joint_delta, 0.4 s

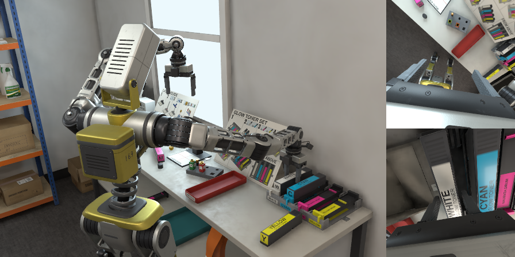R joints 57 49 -51 41 -113 83 -163, 505 -519 81, 0 0 -100, -50 -86 0, 52. L joints 130 1 -98 69 -50 98 -112, 399 -51 471, 0 0 -100, 0 -100 0, 110. Torso joints 463. Base. Camera -984 -777 901, 84 41 -36, 42 -91 -6

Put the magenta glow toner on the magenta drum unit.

R551557502644515612562500 B500500500
